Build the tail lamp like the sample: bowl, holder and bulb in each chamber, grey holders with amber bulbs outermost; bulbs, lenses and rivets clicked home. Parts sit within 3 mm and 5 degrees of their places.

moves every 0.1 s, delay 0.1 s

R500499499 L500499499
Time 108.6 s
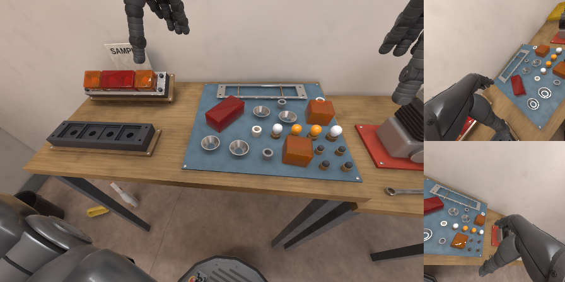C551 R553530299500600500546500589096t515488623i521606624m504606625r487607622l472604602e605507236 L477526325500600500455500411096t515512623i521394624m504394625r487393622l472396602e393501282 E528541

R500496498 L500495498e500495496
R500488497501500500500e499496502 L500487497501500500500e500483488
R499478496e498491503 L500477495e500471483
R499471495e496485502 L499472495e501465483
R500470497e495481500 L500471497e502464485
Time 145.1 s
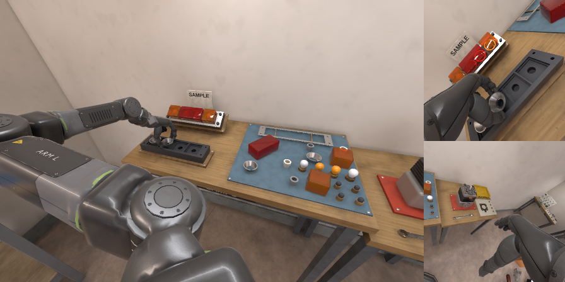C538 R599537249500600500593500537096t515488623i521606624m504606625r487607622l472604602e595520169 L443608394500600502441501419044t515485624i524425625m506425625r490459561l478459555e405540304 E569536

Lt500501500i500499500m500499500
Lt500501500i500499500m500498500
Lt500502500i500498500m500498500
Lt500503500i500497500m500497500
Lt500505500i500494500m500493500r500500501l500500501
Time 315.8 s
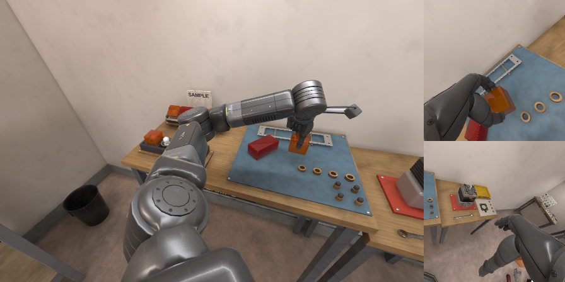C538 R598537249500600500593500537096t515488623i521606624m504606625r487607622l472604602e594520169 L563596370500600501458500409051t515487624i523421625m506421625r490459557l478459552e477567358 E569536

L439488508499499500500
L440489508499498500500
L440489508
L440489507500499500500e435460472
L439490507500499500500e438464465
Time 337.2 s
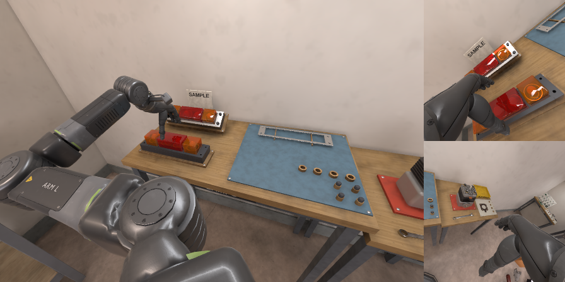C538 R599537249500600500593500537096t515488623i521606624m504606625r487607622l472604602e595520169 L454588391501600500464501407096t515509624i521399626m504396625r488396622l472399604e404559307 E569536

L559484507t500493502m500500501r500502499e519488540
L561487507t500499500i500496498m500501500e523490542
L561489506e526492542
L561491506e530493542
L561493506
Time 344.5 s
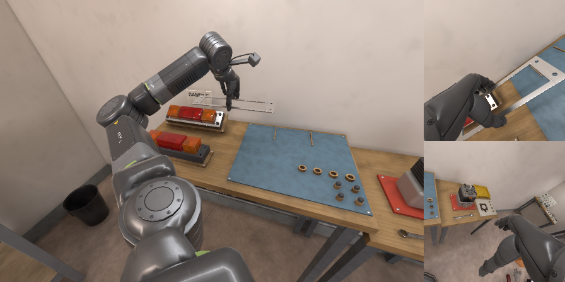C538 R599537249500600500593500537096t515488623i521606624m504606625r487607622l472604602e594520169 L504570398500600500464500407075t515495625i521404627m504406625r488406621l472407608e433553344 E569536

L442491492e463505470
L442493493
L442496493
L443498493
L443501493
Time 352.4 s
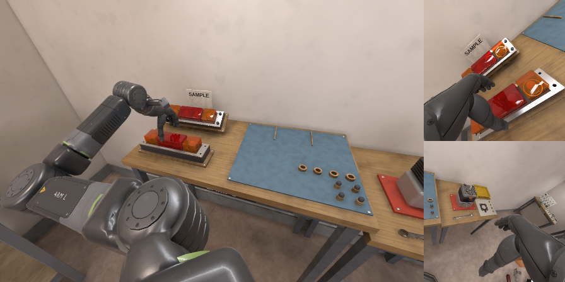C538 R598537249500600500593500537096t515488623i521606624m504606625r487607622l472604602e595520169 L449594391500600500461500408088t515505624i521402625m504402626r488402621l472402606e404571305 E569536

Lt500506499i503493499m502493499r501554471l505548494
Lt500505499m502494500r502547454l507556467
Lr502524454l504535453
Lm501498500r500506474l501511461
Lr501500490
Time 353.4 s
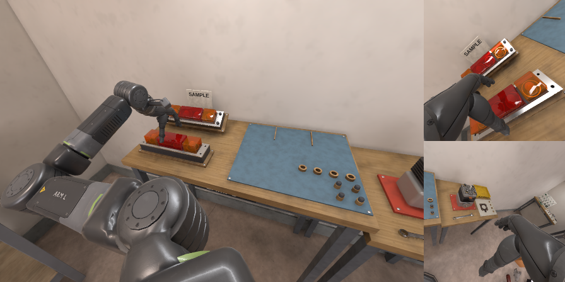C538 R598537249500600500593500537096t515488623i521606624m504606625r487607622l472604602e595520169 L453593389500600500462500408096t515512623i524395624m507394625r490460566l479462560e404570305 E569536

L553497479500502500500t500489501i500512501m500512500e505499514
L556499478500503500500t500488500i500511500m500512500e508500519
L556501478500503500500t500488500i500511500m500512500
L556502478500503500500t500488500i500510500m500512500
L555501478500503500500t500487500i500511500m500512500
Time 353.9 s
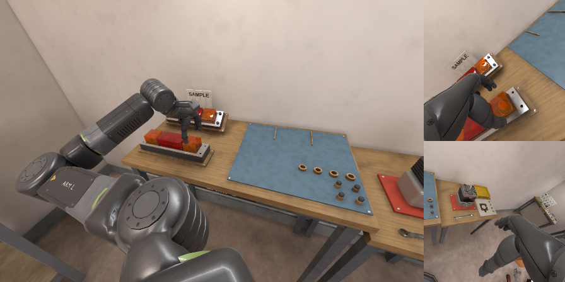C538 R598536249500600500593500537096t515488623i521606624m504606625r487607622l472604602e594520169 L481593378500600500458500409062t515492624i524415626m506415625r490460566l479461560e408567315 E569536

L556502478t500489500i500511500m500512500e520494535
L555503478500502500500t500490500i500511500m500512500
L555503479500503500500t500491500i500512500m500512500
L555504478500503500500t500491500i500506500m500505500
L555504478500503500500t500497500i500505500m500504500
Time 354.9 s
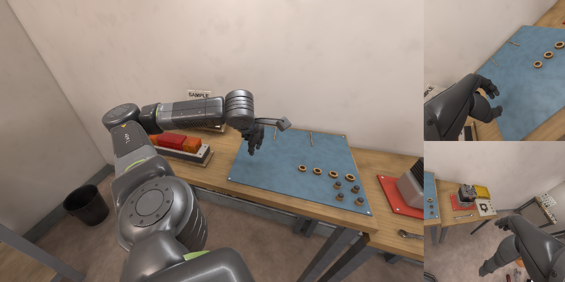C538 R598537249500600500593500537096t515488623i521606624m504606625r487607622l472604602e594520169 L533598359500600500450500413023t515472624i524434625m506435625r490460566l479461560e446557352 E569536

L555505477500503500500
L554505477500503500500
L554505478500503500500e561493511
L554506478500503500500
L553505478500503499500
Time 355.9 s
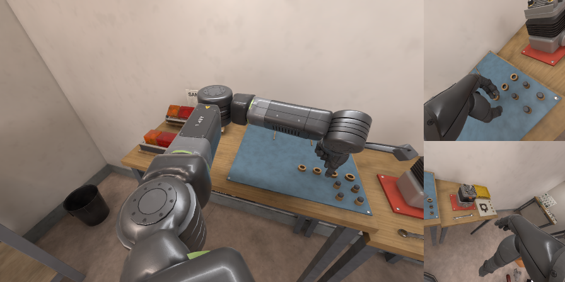C538 R598537249500600500593500537096t515488623i521606624m504606625r487607622l472604602e593520169 L585605338499600499443499418024t515473625i524434625m506434625r490460566l479462560e503554356 E569536

L512510494
L502507497
L499503499
hold
hold
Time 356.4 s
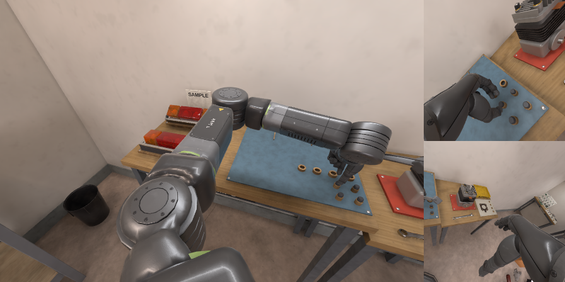C538 R598537249500600500593500537096t515488623i521606624m504606625r487607622l472604602e594520169 L590609336500600500442500419024t515473625i524434625m506434625r490460566l479462560e507555355 E569536

L499499499
hold
L498499499
L498499499
L498499498
hold
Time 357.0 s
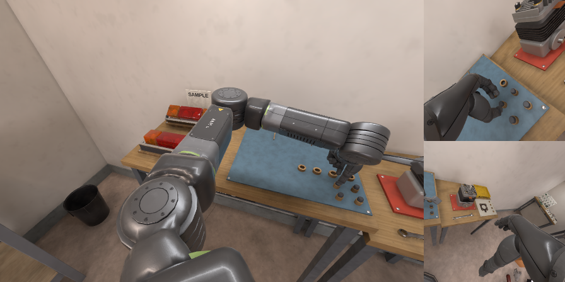C538 R598537249500600500593500537096t515488623i521606624m504606625r487607622l472604602e594520169 L590609336500600500442500419024t515473625i524434625m506434625r490460566l479462560e506555355 E569536

hold
hold
L499505499
L499510499
L499512500
L500508499
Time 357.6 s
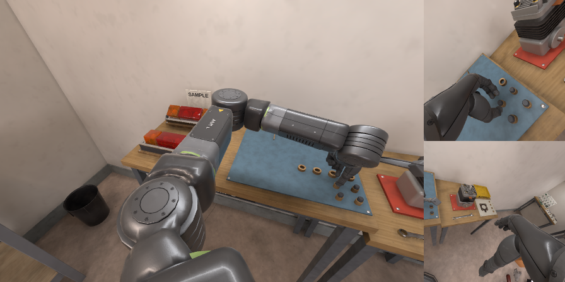C538 R598537249500600500593500537096t515488623i521606624m504606625r487607622l472604602e594520169 L590612336500600500442500419024t515473625i524434625m506434625r490460566l479462560e506556355 E569536

L500505499
hold
hold
hold
Lt500494500i500505500m500505500
hold
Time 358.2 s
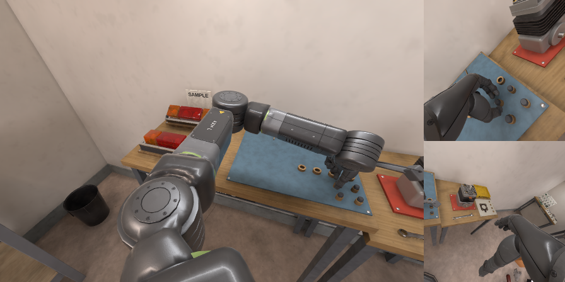C538 R598537249500600500593500537096t515488623i521606624m504606625r487607622l472604602e594520169 L590614336500600500442500419022t515472625i524435625m506435626r490460566l479462560e506557355 E569536

Lt500494500i500505500m500506500
Lt500495500i500505500m500506500
Lt500500499i500505500m500506500
Li500505500m500506500
Lt500501500i500505500m500506500
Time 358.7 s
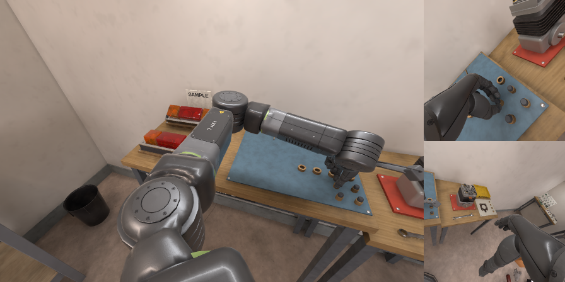C538 R598537249500600500593500537096t515488623i521606624m504606625r487607622l472604602e594520169 L590614336500600500442500419009t515468624i524443626m507444626r490460566l479462560e506557355 E569536

Li500506500m500501499
Lt500499500m500502499
Lt501494498i499501499m500503498l500499499
Lt501493498r500500497l500499498
Ll501500497
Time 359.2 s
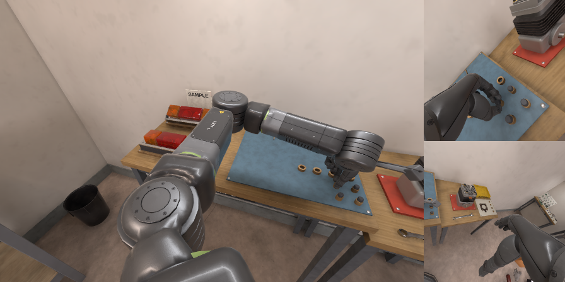C538 R598537249500600500593500537096t515488623i521606624m504606625r487607622l472604602e594520169 L590614336500600500442500419007t515468624i524446626m507446626r490460566l479461559e506557355 E569536

L499493498t501495499i499502499r500500497l501500497
L499483498r500499497
L491474502t500496499l500499498
L475473508e473488508
L458477513
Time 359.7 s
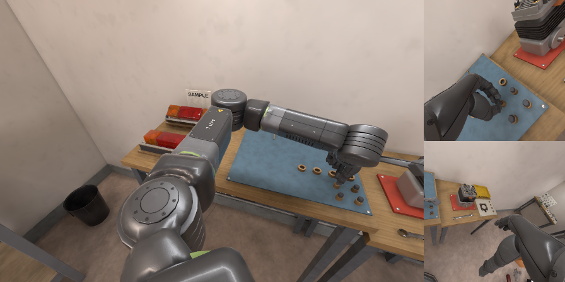C538 R598537249500600500593500537096t515488623i521606624m504606625r487607622l472604602e593520169 L588608337500600500442500419007t515468624i523445626m507446625r490459561l479460555e502554356 E569536

L449483516500502500500
L447489517
L447492518500502501500t500494499i500503499r500499498l500500499
L447493517500502501500t500495499m499503499
L447493517500503500500
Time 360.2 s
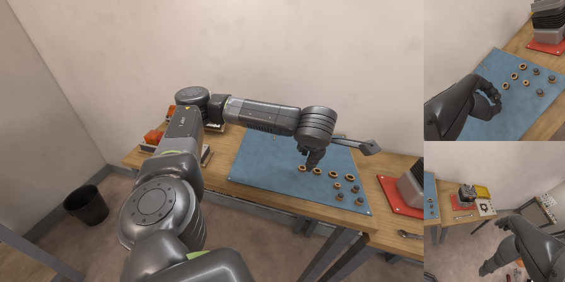C538 R598537249500600500593500537096t515488623i521606624m504606625r487607622l472604602e594520169 L560602346500600500439500421007t515468624i524445625m507446626r490459559l479460554e473555359 E569536

L446492517500503500500
L445493517500503500500
L445494517
L446495517500502501500e436512471
L446495518500502501500e440515465
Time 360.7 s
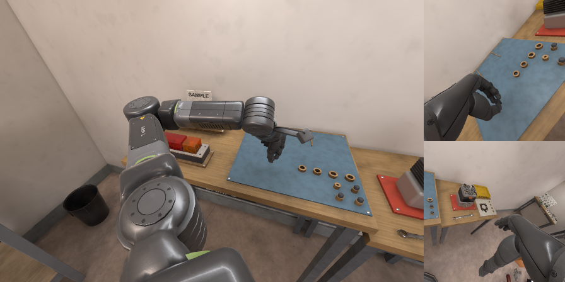C538 R598537249500600500593500537096t515488623i521606624m504606625r487607622l472604602e594520169 L536599354500600500436501423007t515468624i524445625m506446626r490458559l478460554e440558349 E569536

L447495517499503500500
L446496518500503500500
L447496518
L446497518500502501500e462512455
L447498517500502501500e468513456
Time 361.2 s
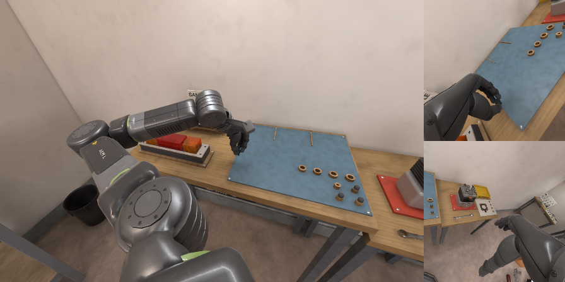C538 R599537249500600500593500537096t515488623i521606624m504606625r487607622l472604602e595520169 L510597363500600500433500426007t515468624i524445625m506446626r490458559l478460554e416564327 E569536

L447499518500503500500e473511457
L447500518500503500500e479509461
L452503516e484507467
L463508512500501501500t499494498e490509476
L478510508e494507485
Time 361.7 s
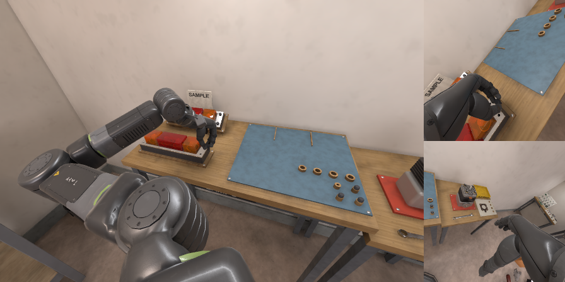C538 R599537249500600500593500537096t515488623i521606624m504606625r487607622l472604602e595520169 L484598372501600500430500428007t515468624i524445625m506446626r490458559l478460554e406569309 E569536

L491511504t499495498m500502499
L499507501t500496499
L501504499
hold
hold
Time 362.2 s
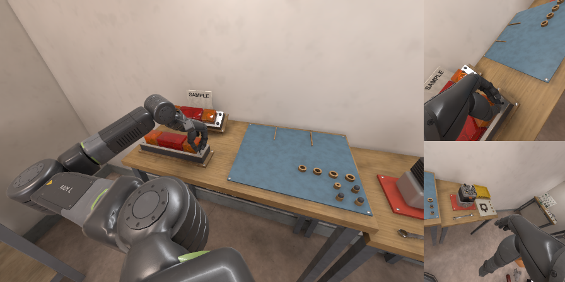C538 R598537249500600500593500537096t515488623i521606624m504606625r487607622l472604602e595520169 L480602373500600500430500429007t514468624i524445625m506446626r490458559l478460554e405571307 E569536

hold
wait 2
L503499500
hold
L503499500
hold
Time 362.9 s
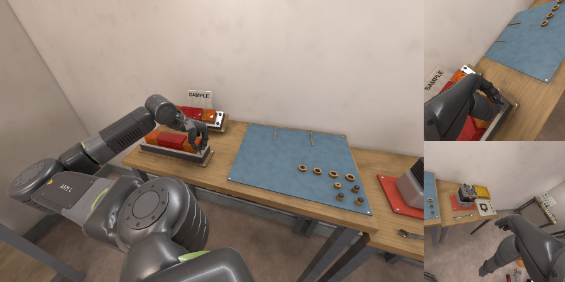C538 R598537249500600500593500537096t515488623i521606624m504606625r487607622l472604602e595520169 L480602374500600500430500429007t514468624i524445625m506446626r490458559l478460554e405570308 E569536

hold
hold
hold
Lt501495499r500500501
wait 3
L501501499504500500500
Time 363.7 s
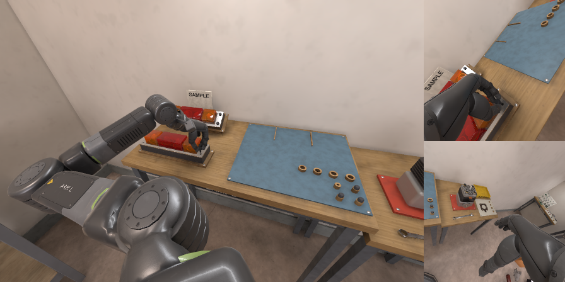C538 R598537249500600500593500537096t515488623i521606624m504606625r487607622l472604602e595520169 L480602374500600500430500429007t514468624i524445625m506446626r490459560l479460554e405570308 E569536

L500504498508500500500
L500505497
L501505498503500500500
L501505500
L501505500
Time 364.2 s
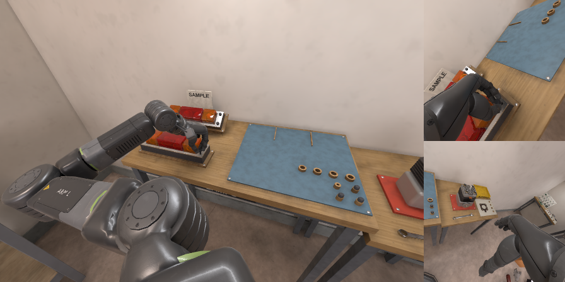C538 R598537249500600500593500537096t515488623i521606624m504606625r487607622l472604602e595520169 L480604373500600507430505429007t514468624i524445625m506446626r490459560l479460554e404572304 E569536

L501503500
L501501499
hold
hold
hold
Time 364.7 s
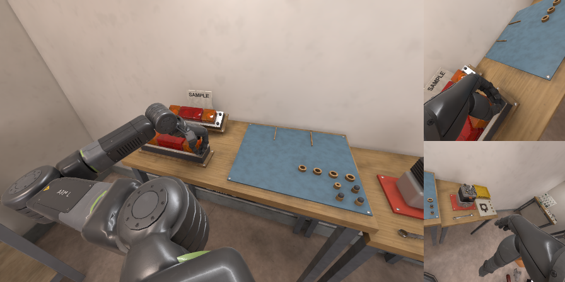C538 R598537249500600500593500537096t515488623i521606624m504606625r487607622l472604602e595520169 L480606373500600508430505429007t514468624i524445625m506446626r490459560l479460554e404572304 E569536

L501501500t502486495i498506497m500506497l500500501
L501503500t502485495i498507497m500507497
Lt501495499i500502499m500502499l501500500
Lt500502500i500499500m500499500l500500499
Lt500503500m499498500
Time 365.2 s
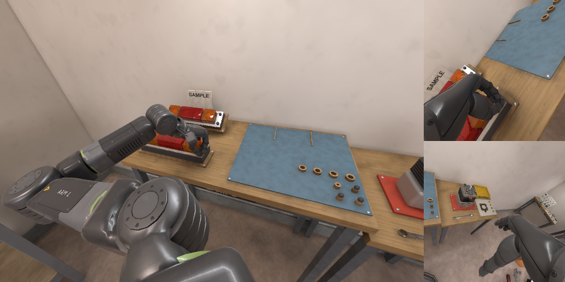C538 R598537249500600500593500537096t515488623i521606624m504606625r487607622l472604602e595520169 L480607374500600507430505429007t515467624i524445625m507445626r490458560l479460554e404573304 E569536

Lt500503500i500498500m500498500
Lt500503500i500497500m500497500
Lt500506500i500493500m500493500r500500501l500500501
Li500493500m500492499r500501503l501501503
Lt500502500r500501504l501501504
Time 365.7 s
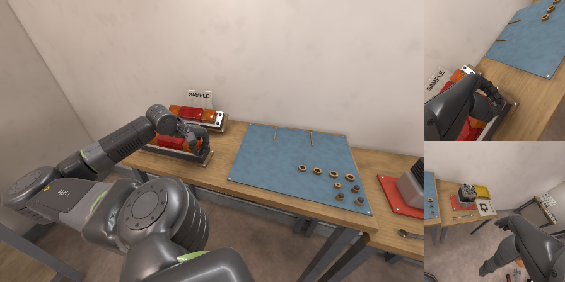C538 R598537249500600500593500537096t515488623i521606624m504606625r487607622l472604602e595520169 L480607374500600507430505429017t515472624i524439625m506440626r490459560l478460554e404573304 E569536

Lt500498501m500498500r500502503l501501504
Lt500496500r500500502l500500502
L502494499r500500502l500500502
L502489500499500500500
L503489502496501500500
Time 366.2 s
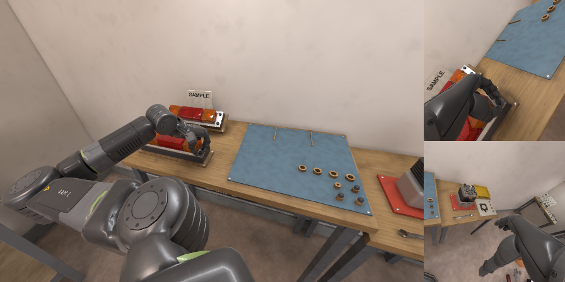C538 R598537249500600500593500537096t515488623i521606624m504606625r487607622l472604602e595520169 L480606373500600507430505429019t515471624i524436625m506436625r490460565l479461559e404572304 E569536

L505491505493500500500e505495516
L508496508494500500500e507496519
L510499510e507498517
L508502507e505498511
L505504503e503501505
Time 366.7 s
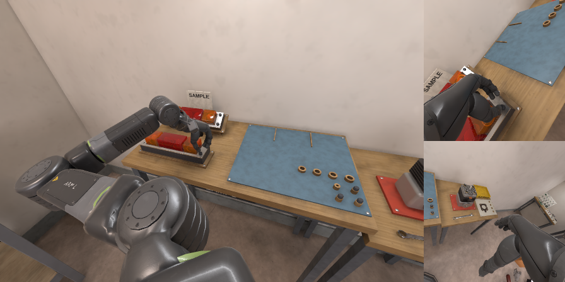C538 R599538249500600500593500537096t515488623i521606624m504606625r487607622l472604602e595521169 L483605377500600500430500429019t515470624i524436625m506436625r490460566l479461559e407571312 E569536

L501506500e501502500
L500508499t500500501e500503498
L500512499t501500501e499505497
L499516499e499503496
Le500505496
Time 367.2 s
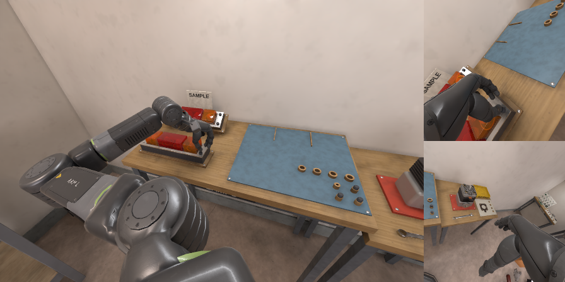C538 R599538249500600500593500537096t515488623i521606624m504606625r487607622l472604602e595520170 L484605378501600501430501429017t514469624i524436625m506436625r490460566l479461559e407571313 E569536

Lt502502501
L500515501t502504502
L500515501
Lt503504502
L500511501t504505502
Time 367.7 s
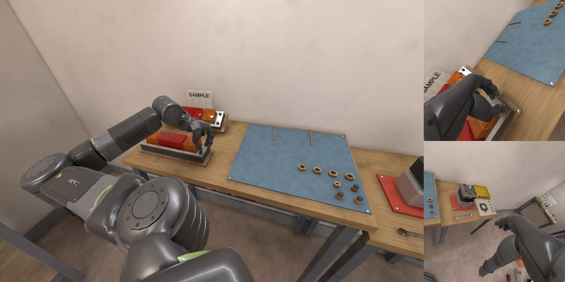C538 R599537249500600500593500537096t515488623i521606624m504606625r487607622l472604602e594520171 L483605378500600500430500429017t513468623i524436625m506436625r490460566l479461559e407570313 E569536

L500504502
L501498502
L501493500t504505502
L503487497
L507480494t499499500
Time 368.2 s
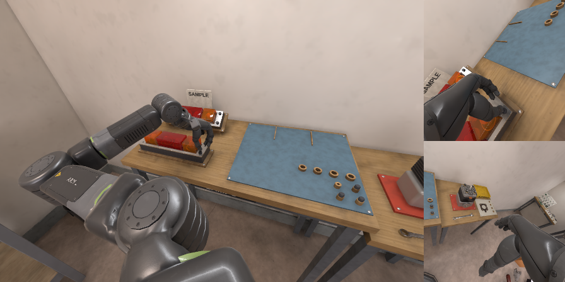C538 R598537249500600500593500537096t515488623i521606624m504606625r487607622l472604602e594520169 L483602377500600500430500429022t518474626i524436625m506436625r490460566l479461559e407569312 E569536

L520480489t498500499i500498500m500497500
L537487482500499500500t497499499e510494521
L549494476e516493529
L555498473500498500500e520492534
L554500473500498501500e527490539
